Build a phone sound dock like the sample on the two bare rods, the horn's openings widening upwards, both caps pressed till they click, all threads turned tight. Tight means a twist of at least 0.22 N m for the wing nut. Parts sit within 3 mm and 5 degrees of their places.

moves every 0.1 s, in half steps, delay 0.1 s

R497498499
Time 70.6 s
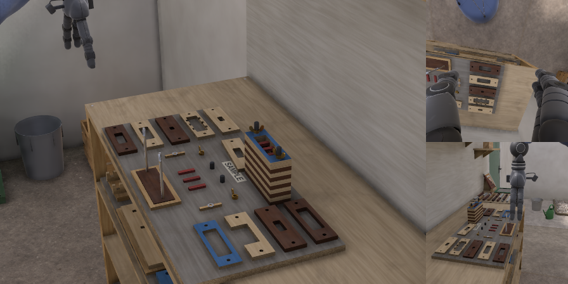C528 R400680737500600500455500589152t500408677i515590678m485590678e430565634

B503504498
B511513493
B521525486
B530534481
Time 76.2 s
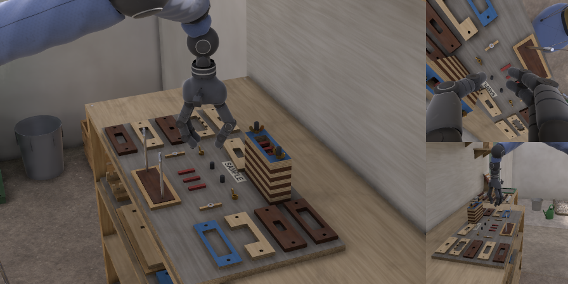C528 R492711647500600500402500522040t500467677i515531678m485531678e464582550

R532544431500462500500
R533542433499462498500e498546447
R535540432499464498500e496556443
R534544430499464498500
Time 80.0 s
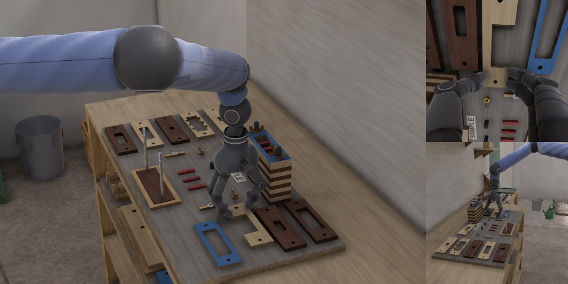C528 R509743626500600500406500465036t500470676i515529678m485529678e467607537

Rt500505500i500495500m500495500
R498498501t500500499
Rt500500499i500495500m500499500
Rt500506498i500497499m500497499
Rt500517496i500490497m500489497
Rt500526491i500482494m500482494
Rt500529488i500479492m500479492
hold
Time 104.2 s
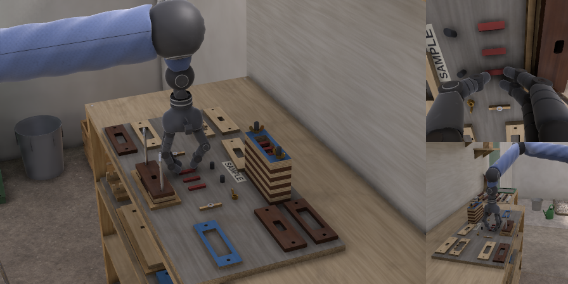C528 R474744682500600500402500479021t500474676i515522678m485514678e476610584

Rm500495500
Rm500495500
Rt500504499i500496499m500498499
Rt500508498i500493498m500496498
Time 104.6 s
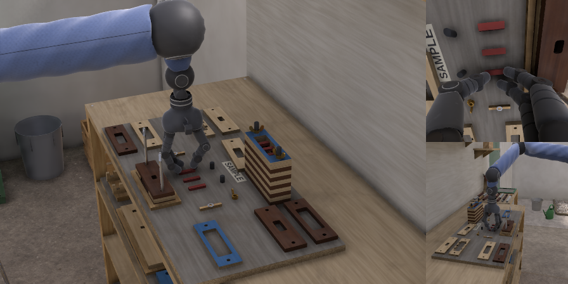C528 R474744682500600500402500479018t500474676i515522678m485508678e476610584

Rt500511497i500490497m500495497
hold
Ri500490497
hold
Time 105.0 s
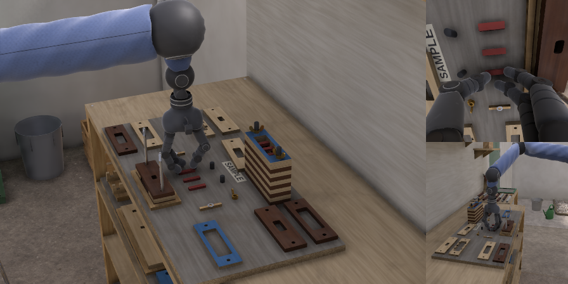C528 R474744682500600500402500479015t500476677i515523679m485504675e476610584

hold
R497476503e497484499
R496454512e496470500
R500452548505500502500e498484520
R504470583509502507500e501506540
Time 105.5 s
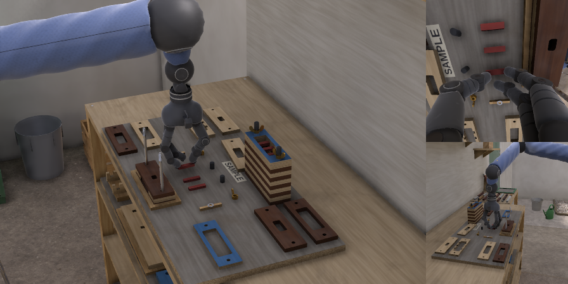C528 R474737686499600501402500479014t500477676i515524679m485504675e476606585

R505486602510502509500e502516558
R507492607510500509500e500520565
R505490608512500508500e500524563
R504490606512502508500e499524556
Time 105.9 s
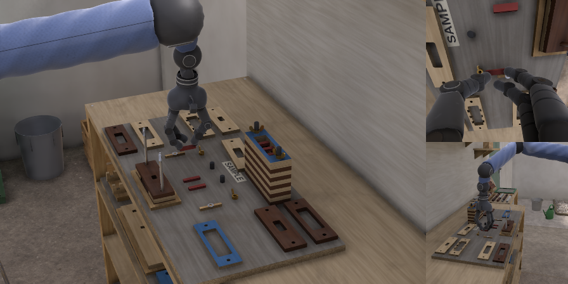C528 R475735708492599508402494480014t500477676i515524679m485503675e476609599

R504492604512502508500
R504492606512502508500
R504492606514502507500
R504494606514502507500
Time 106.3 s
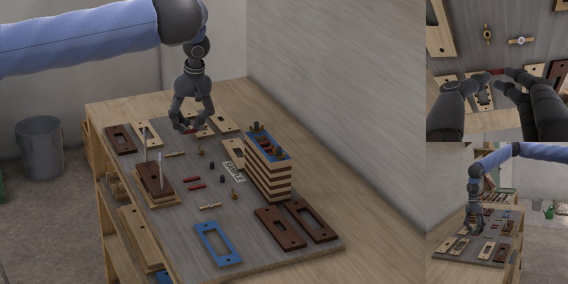C528 R476734730486598516403489480014t500477676i515524679m485503675e475614612

R504494606512502508500
R504494606512500508500e485524573
R503500598511500506500
R502508585510502504500
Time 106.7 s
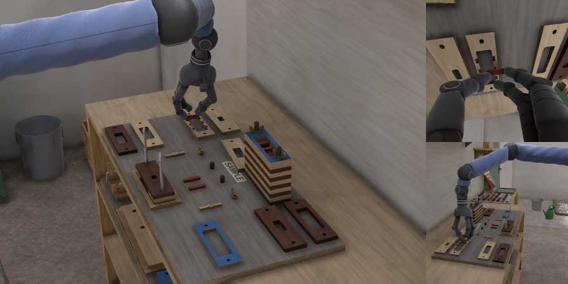C528 R477733752480595523403484480014t500477676i515524679m485503675e471619628

R500520554508502503500
R499530520
R500520500
R497506499
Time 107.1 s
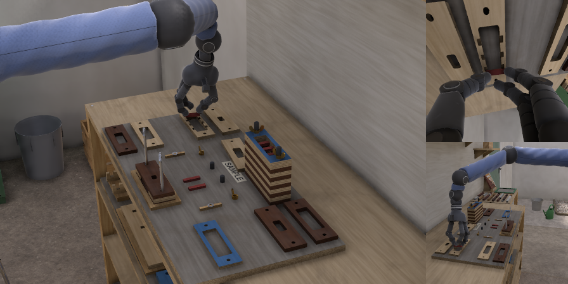C528 R478738759478594526404483480014t500477676i515524679m485503675e470624633

hold
hold
hold
hold
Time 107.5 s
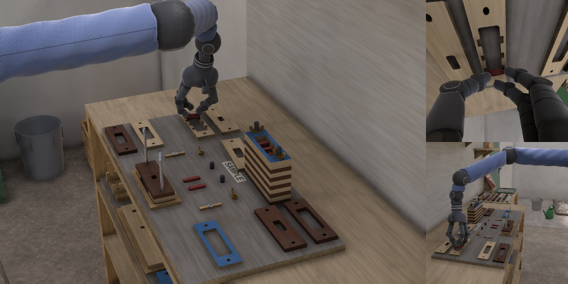C528 R478738759478594527403484480014t500477676i515524679m485503675e470624633

hold
R498504501
R498510501
R501508502
R503502503501502497500
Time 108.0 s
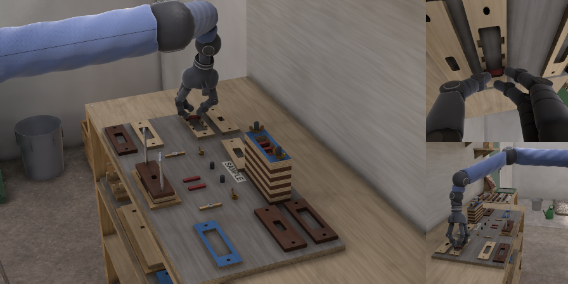C528 R478740759478594527403484480014t500477676i515524679m485503675e470626633

R501500502504502490500
R495500498506500483500
R493498499
R496498500502500495500
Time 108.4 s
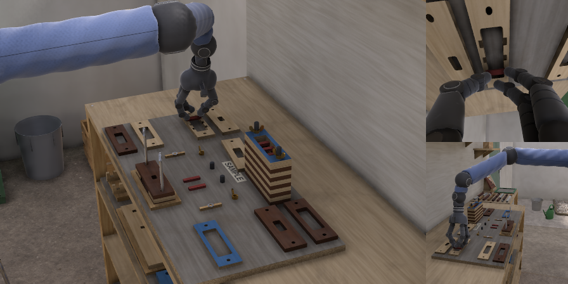C528 R478740759486594530402492480014t500477676i515524679m485503675e471625630

R497500499499500498500
R499498498495500498500
R498498501490500496500
R497500503484500493500
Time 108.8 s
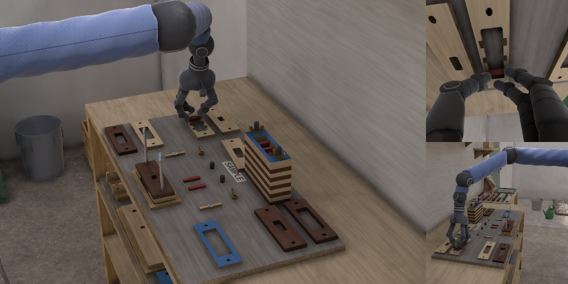C528 R478741759488596527402493480014t500477676i515524679m485503675e470624632

R494500507484500493500
R496500506484500493500
R496502506480500493500
R495502509475500491500
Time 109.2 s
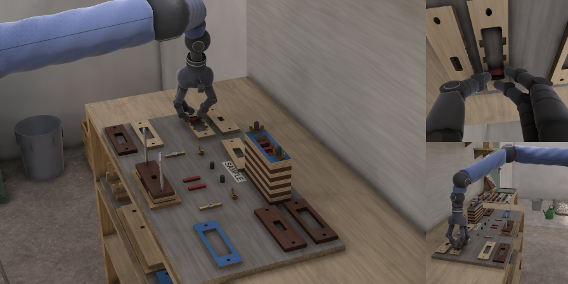C528 R478741759492599515402495481014t500477676i515524679m485503675e466620643

R491502510474500489500
R493502509477500490500
R496500506484500493500
hold
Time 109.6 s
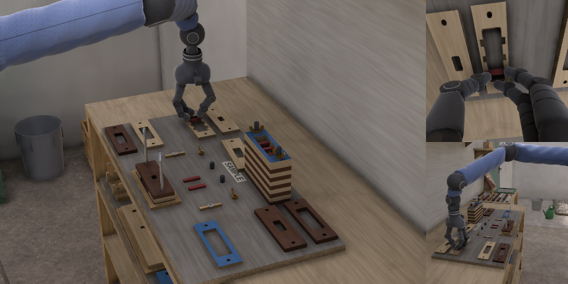C528 R478742760497600500402497481014t500477676i515524679m485503675e457618659

hold
hold
Rt500507497i500490496m500502500
Rt500502499i500496498m500511502
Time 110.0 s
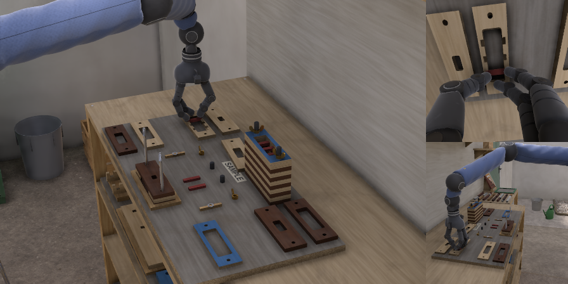C528 R478742760498600499402498481014t500477676i515524679m485504675e457618660

Rt500496500i500502499m500520503
Rt500494500i500504499m500522502
Rt500494500m500515501
Rt500497500
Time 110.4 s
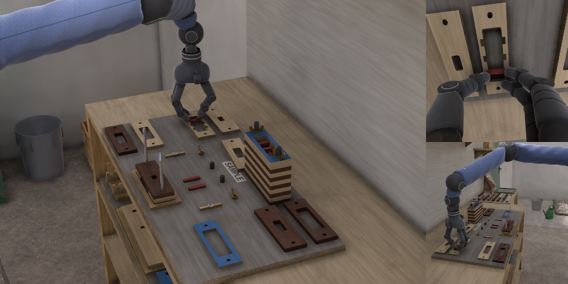C528 R478742760498600499402498481031t500472676i515527678m485525678e457618660

Ri500501500
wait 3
R496490491
R496474476
R498470447e526470446
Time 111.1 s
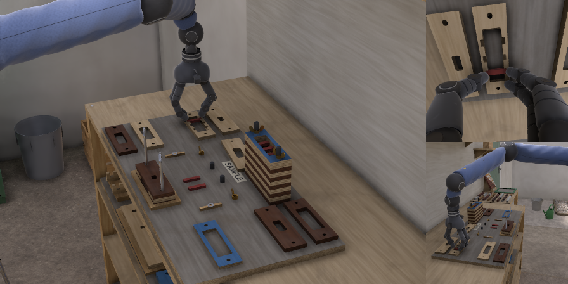C528 R478741759498600499402498481034t500471676i515528678m485527678e458616657

R499478412
R499488390500498500500
R498492384
R496492385
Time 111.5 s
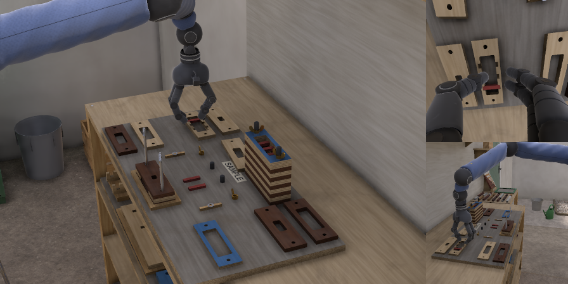C528 R478737741499600500402499480034t500471676i515528678m485527678e467610636

R496490385500500500500e533482389
R497492387
R497492387498498501500
R497492387
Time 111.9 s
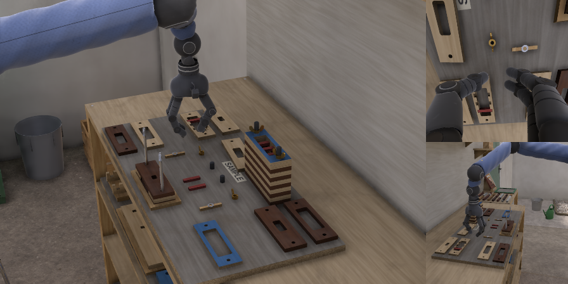C528 R477736717500600500402500480034t500471676i515528678m485527678e473606613

R499492386e514488391
R498492384500498500500e508488393
R496492385e504490393
R498492389e500494394
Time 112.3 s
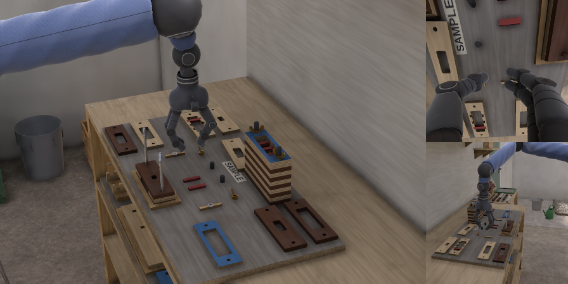C528 R478735692500600501402500479034t500471676i515528678m485527678e475603589

R498492395e496496400
R498502416e496502422
R497518450
R496522480
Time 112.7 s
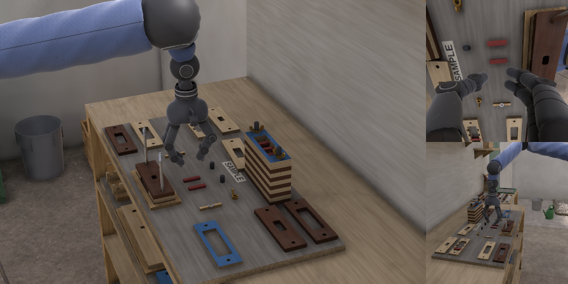C528 R478735672500600501402500479034t500471676i515528678m485527678e475603573

hold
hold
R498496501499500498500
hold
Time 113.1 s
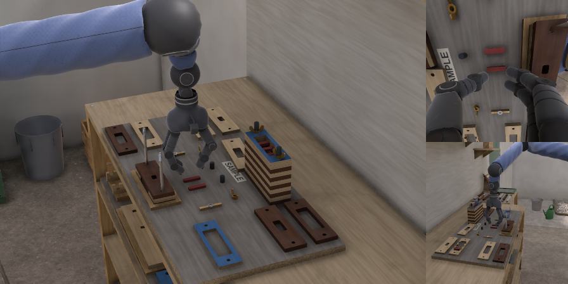C528 R478738671500600500402500479034t500471676i515528678m485527678e475604573

hold
R498514501
R496528502
R496530502
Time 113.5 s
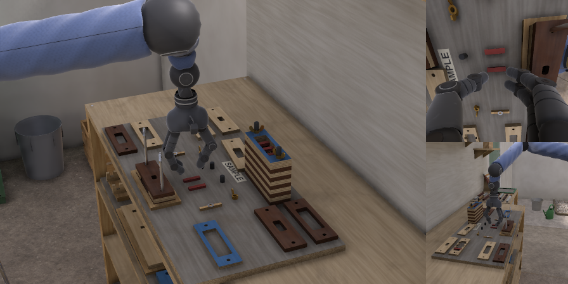C528 R478740671500600500402500478034t500471676i515528678m485527678e475606573

R496520502
R496510502
hold
hold
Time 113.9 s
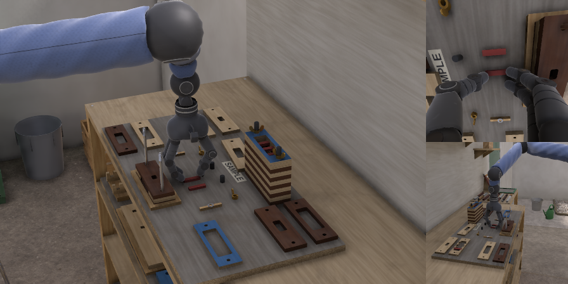C528 R478744671500600500402500478034t500471676i515528678m485527678e476608574

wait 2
Rt500503500i500496500m500496500
Rt500504500i500495500m500495500
Rt500504500
Rt500504500i500495500m500495500
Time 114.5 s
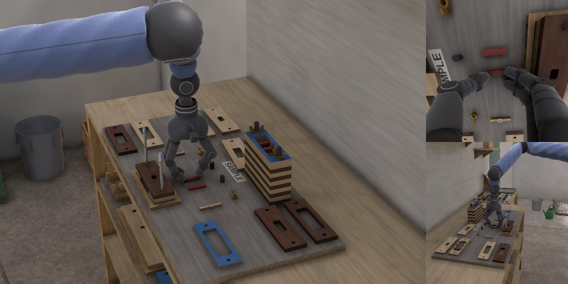C528 R478744671500600500402500478027t500474676i515524678m485523678e476608574

Rt500504500i500495500m500495500
Rt500499500i500495500
Ri500499500m500495500
Rm500495500
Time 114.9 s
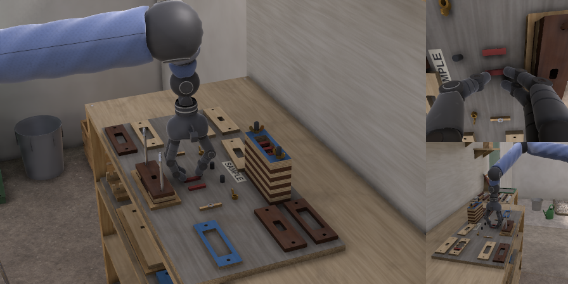C528 R478744671500600500402500478023t500474677i515521679m485518678e476608574

Rm500495500
Ri500501500m500495500
Rm500495500
Rm500495500
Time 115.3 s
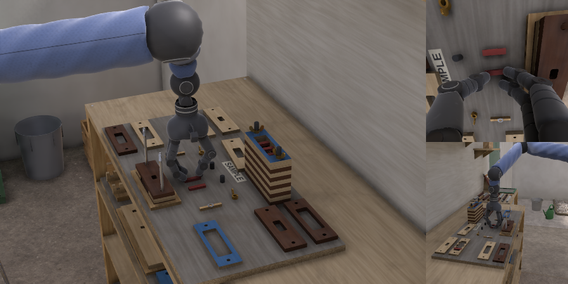C528 R478744671500600500402500478020t500474676i515522678m485512678e476608574

Rm500495500
Rt500501500i500498500m500499500
Rt500505499i500495499m500498499
Rt500509498i500492498m500495498
Rt500510497i500491497m500494497
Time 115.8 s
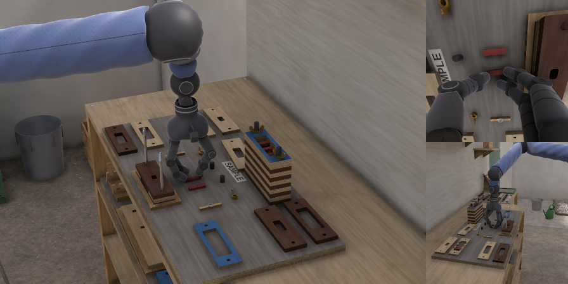C528 R478744671500600500402500478018t500474677i515522678m485508678e476608574

hold
hold
R497474503
R497454514501500502500
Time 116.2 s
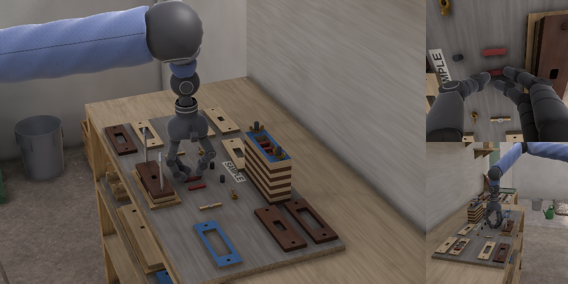C528 R478743671500600500402500478015t500475677i515522678m485503675e475607574

R501454549506500504500e498482522
R502470585509500505500
R503482607509500507500
R504490611510502509500
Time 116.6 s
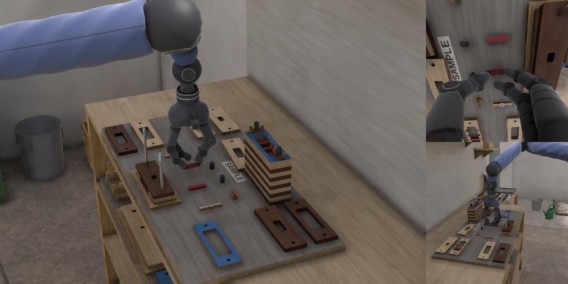C528 R478736683497600504402498478015t500476676i515523679m485503675e476605582

R504492611512502508500e504524563
R503492607512502508500e502522564
R503490609512502508500e502524562
R503492609512502508500e499528567
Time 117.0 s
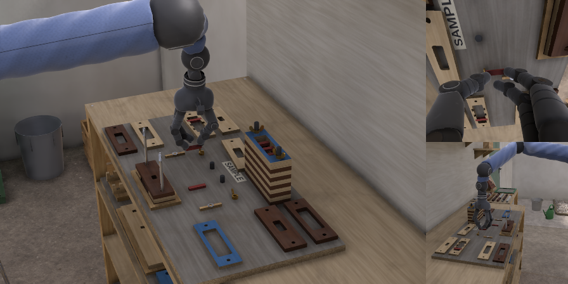C528 R479734706491599511402493479014t500476676i515523679m485503675e476609597

R501494610512502508500e498528564
R504492611514502507500
R503492609514502507500
R503496607512502508500
